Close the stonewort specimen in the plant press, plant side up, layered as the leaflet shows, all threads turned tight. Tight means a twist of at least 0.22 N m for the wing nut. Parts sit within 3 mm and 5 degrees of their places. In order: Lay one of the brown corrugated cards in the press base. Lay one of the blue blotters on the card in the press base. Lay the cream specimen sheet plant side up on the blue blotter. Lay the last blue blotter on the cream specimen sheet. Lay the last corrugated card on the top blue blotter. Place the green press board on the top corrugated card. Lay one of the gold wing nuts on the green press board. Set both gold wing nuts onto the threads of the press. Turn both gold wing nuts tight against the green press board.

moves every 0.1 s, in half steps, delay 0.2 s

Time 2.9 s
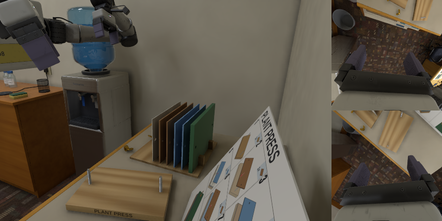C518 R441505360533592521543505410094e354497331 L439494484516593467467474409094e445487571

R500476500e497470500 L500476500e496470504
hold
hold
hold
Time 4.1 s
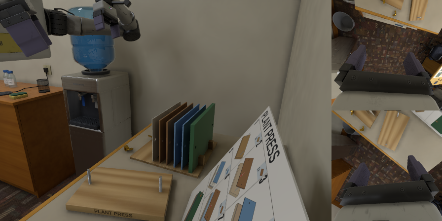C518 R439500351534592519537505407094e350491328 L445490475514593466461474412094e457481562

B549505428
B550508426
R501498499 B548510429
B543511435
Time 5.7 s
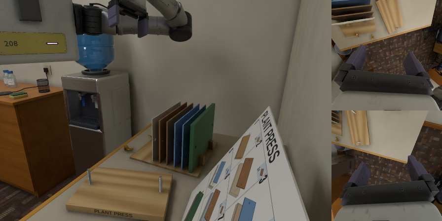C518 R421500306539592505500505400094e330491318 L472489419500593463431474433094e516481495

R551532539503480494500 L532530491507462522460
R560538547503476494500 L541538491510454525500
R565542557503474494500 L545546492513446528500
R566542561504474493500 L548552495514442526460
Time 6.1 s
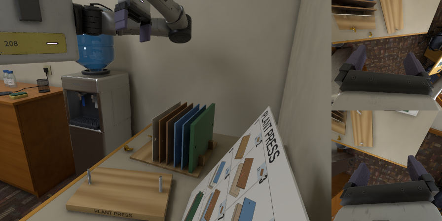C518 R430506313541591511512506401094e336495319 L478495417496594467454469417086e516485498

R565542565504474490500 L550558499512440525460
R562544565504474490500 L551562503512440522460
R562544565502474491500 L549566509509438519460
R564542566502476491500 L546568512506438517463
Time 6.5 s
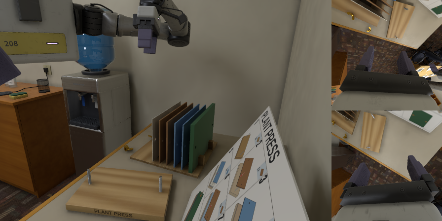C518 R443515326543588521531507405094e347502321 L489507417490596474498473404050e515489503

R564542566504476490500 L542568514505438515500
R562544565504476490500 L539566514505438515500
R560544565504476490500 L535562515506438517500
R560540568502478489500 L535562515506436517500
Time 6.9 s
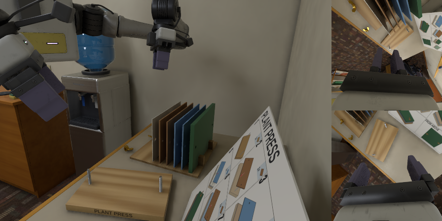C518 R457524340544584531548507413094e358508326 L498521419490596474543481412014e512493510

R557540568502478489500 L533566514506438517500
R552538564502480489500 L530570514508442518500
R541528553501482490500 L525570512506452517500e494508516
R530520541501486493500 L519568509505462513500
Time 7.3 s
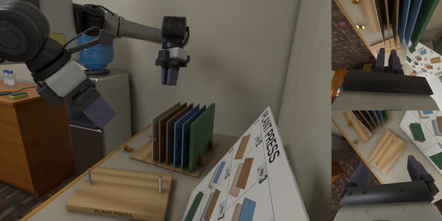C518 R469532354545580540562504422094e369514332 L505535422489596475579493439013e510496515

R517512523 L512558505503478508500
L506546503502490504500
L501528499
L500516500
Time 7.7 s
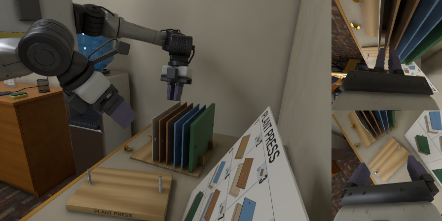C518 R473535359545578543567502426094e373516335 L507547424487596475589500455013e509498516

L500506500
hold
hold
L501512501
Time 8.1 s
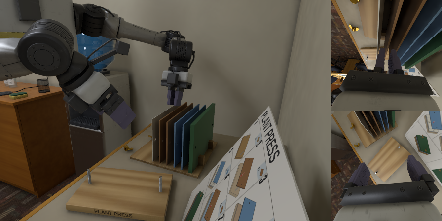C518 R473535359545578543567502426094e373516335 L507549424488596475589500455013e509499516

L503526503500498500500
L503540503
L501544501
L500540500
L500532500500500500487
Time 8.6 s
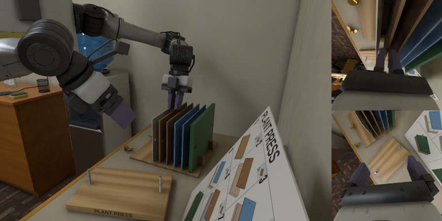C518 R473535359545578543567502426094e372516335 L508555424488596475590500456013e509502516

L500518500
hold
L500500500
hold
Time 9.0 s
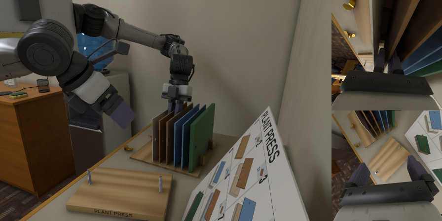C518 R473535359545579543567502425094e372516335 L508561424488596475590500456013e508503516

hold
L500496500
L500480500
L500460500
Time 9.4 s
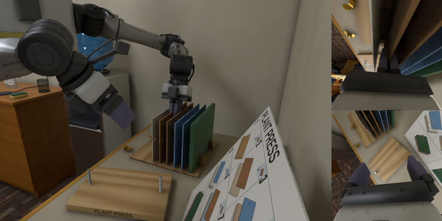C518 R473535359545579543567502425094e372516335 L508561424488596475590500456004e508503516

L500436500
L500420500
L498406496497500500500
L494394489492500500500
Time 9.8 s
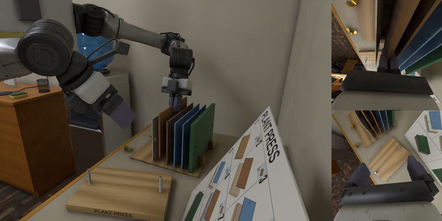C518 R473535359545578543567502425094e372516335 L508551424488596475590500456004e509499517

L486386479486498503500
L482384470478494507500
L477388454469490510500
L475396439462484514500e508484485
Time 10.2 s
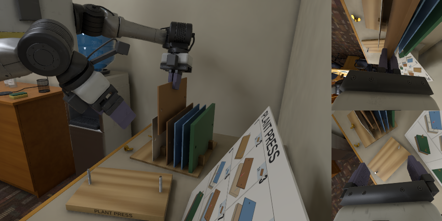C518 R473535359545578543567502425094e372516335 L506529421487594468590498457004e510493517

L474412425460478520500
L479432416460470526500
L485460410463466531500
L492486408468462535500
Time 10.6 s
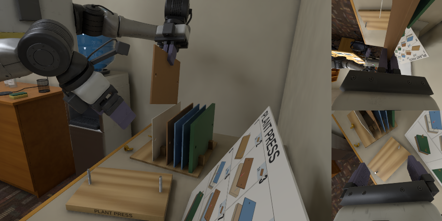C518 R473535359545578543567502425094e373516335 L501508408483580443595499470004e512493512

L495514411476458541500
L496538412482458543500
L490564415488458543500
L485584421492460544500
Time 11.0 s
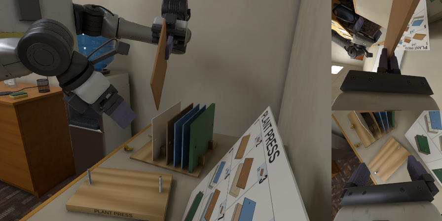C518 R473535359545579543567502426094e373516335 L499507389483562424597522496004e512501501

L476596429496462545500
L469604436496464545500
L457608447498466544500
L447608457496468545500
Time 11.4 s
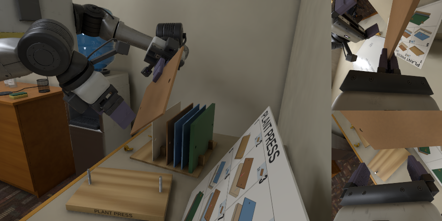C518 R473535359545579543567502426094e373516335 L495523373486553416583552520004e508517490

L439604469494470546500
L435598479489470547500
L437588494485468549500
L445576510481468548500
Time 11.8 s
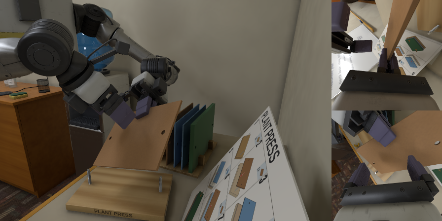C518 R473535359545579543567502426094e373516335 L484545365489546412556576533004e494538486

L463564531477466544500
L482556546473466538500
L500554554474468528500
L509554549480472519500
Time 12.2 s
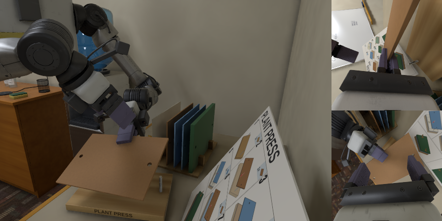C518 R473535359545579543567502426094e373516335 L474560369498530405520594529004e470557495

L511548535488482510500
L508538518493490505500
L507524507496496502500
L501514501
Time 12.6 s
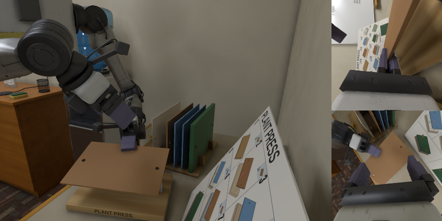C518 R473535359545579543567503426094e372516335 L476570378511519402504598519004e456563503

L500508500
hold
hold
hold
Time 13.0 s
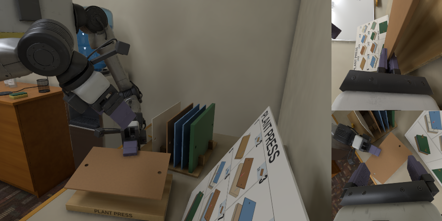C518 R473535359545579543567502426094e372516335 L476573378512518402503598518004e456563503

L501500501501500499500
L503500503503498497500
L503504503
L500508500
L500514500
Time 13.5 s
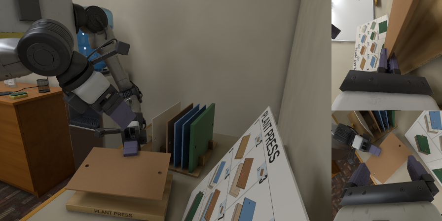C518 R473535359545578543567502426094e373516335 L477573378513518403504598519004e455563503

L500518500
L500524500
L500528500
L500528500
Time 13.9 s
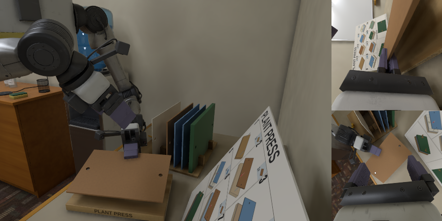C518 R473535359545579543567502425094e372516335 L477576378513519403504598519004e455563503

L500528500
L500518500
L500508500
hold
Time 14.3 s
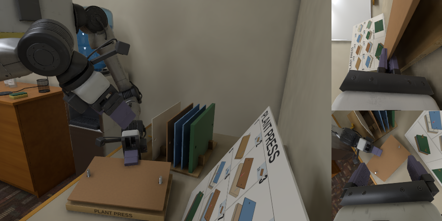C518 R473535359545579543567502425094e372516335 L477582379513519403504598519004e456563503

hold
L500500500500500500523
hold
hold
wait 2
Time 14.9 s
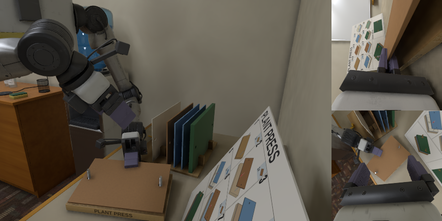C518 R473535359545579543567502425094e372516335 L477583378513519403504598519006e456563503

hold
hold
hold
L502500507
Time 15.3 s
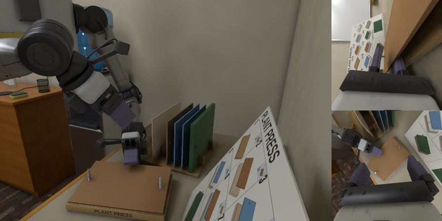C518 R473535359545579543567502425094e372516335 L477583378513519403504598519027e456563503

L502498521
L505492539501502499500
L504484552503504497500
L498474555507510490487
L487460550512518481500
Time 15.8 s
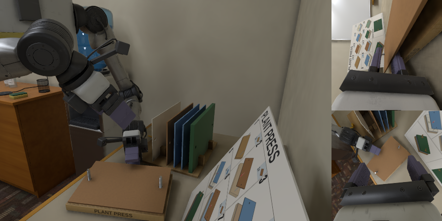C518 R473535359545579543567502426094e372516335 L477581384512519403505598520027e458561510

L477448544518526471500
L472440537524534465500
L472440534528538461500e613410522
L478440536529540456500e617396512
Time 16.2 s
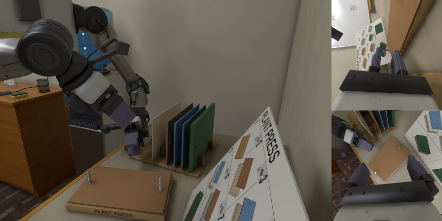C518 R473535359545578543567502426094e372516335 L474573394502528404523593528025e471550520

L491440540530540455500e612388505
L505438542532540456500e602382498
L523436540532540456500
L540434536532540456500
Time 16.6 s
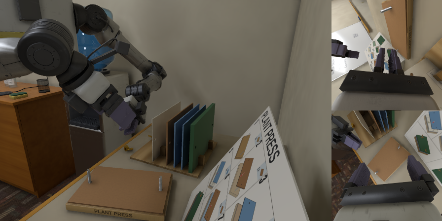C518 R473535359545579543567502425094e372516335 L470560402489549414558574534014e493528522

L557438530529540456500
L570442521528542458500
L581450515526544459500
L588456510525546461500
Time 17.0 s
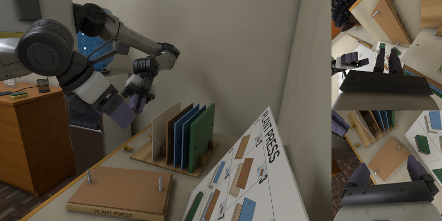C518 R473535359545578543567502425094e372516335 L479547409485570430586544526014e505507520

L591468510524548462500
L590478511524552465500
L588494516524554471500
L587508523524554473500
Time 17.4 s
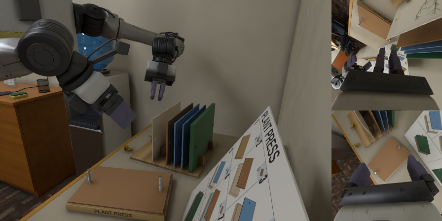C518 R473535359545578543567502425094e372516335 L498539412487585449599515500014e509499516

L576522526523550478500
L562534524520540483500
L543542518515528489500
L525542512508516494500
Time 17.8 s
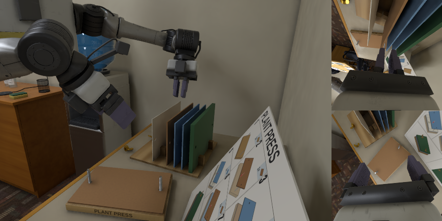C518 R473535359545578543567502425094e372516335 L515541416487594469594501465014e511499511

L510534507504508496500
L503522503501502499500
L500510500
L500504500
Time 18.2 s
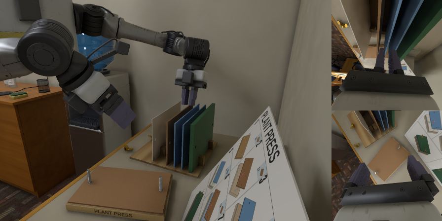C518 R473535359545579543567502425094e372516335 L519549418488596476589500455014e511500510

hold
hold
hold
L500512500
L501524501
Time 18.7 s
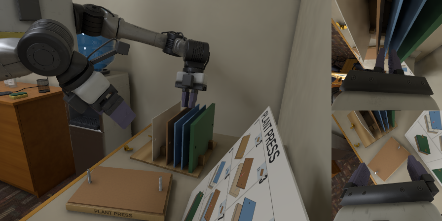C518 R473535359545579543567502425094e372516335 L519550418488596475590500455014e511501510

L500538500
L500542500
L500540500
L500532500501500499486
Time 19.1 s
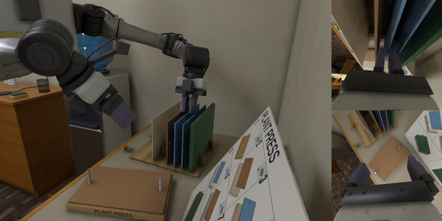C518 R473535359545579543567502425094e372516335 L520556418488596475590500455014e510503509

L500516500
L500506500
hold
hold
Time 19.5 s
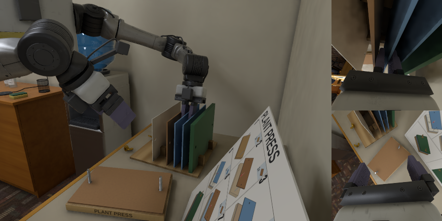C518 R473535359545579543567502425094e372516335 L520561418488596476590500455014e510505509

hold
L500496500
L500480500
L500458500
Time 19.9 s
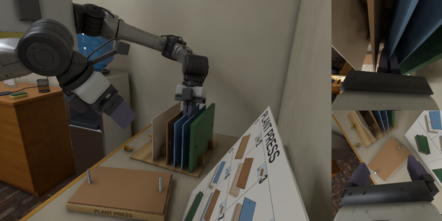C518 R473535359545579543567502425094e372516335 L520561419488596476590500455003e510505509

L501434499497500500500
L501418499
L501402499496500502500
L501390499492500503500
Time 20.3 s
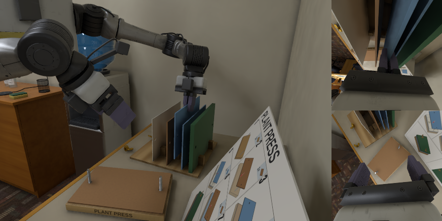C518 R473535359545578543567502426094e372516335 L520548418488596475590499456003e511501510

L497380497485498508500
L493376496476494511500e501460525
L487378496468490517500e497460533
L480388495461488524500
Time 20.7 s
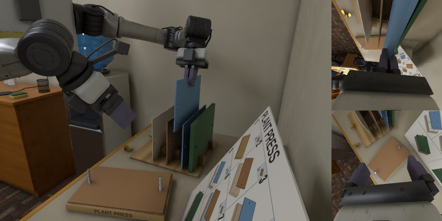C518 R473535359545578543567502425094e372516335 L519524418484592465590499457003e511493513

L467412494460482532500
L457440493462476539500
L447476492470472545500
L440508491477470549500
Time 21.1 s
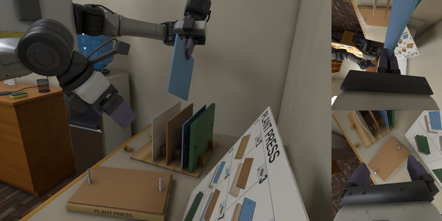C518 R473535359545578543567502426094e372516335 L513505417473575439595508469003e509488523

L434538489487470553500
L432556489493470556500
L429570489497472557500
L427574488500472557500
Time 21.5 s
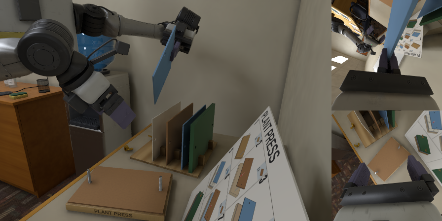C518 R473535359545578543567502426094e372516335 L500511414464555424590541487003e505489530

L427576488501472558500
L428576483501472558500
L431576480500472557500e497546486
L437574475500470554500e498552479
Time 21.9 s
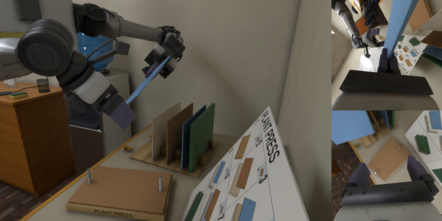C518 R473535359545579543567502426094e372516335 L485526412461539417567574504003e504495531

L446572467498466552500e497560468
L456574457497464551500
L469576442494460546500e500572435
L483578427493458537500e495580422
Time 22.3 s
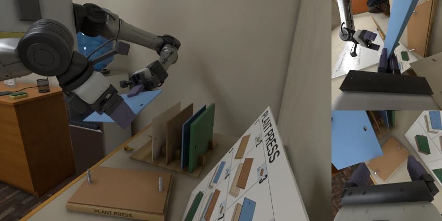C518 R473535359545579543567502426094e373516335 L473542405470525408531594515003e503508524

L502580415494456527500e485588413
L514580410495456517500e473590411
R500500500 L522576417496460507500
L524568432499468501500
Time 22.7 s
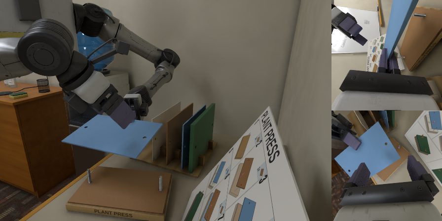C518 R473535359545579543567502426094e372516335 L472559389495516401506599516003e500526507

L521556457500480500500
L516544477501488499500
L508528491
L503516497
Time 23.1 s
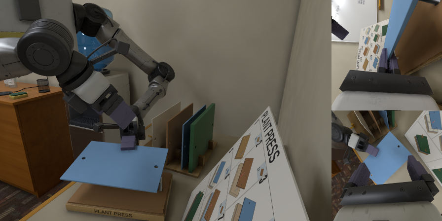C518 R473535359545579543567502425094e373516335 L476571378512516402502599516003e494537497

hold
hold
hold
L507500493
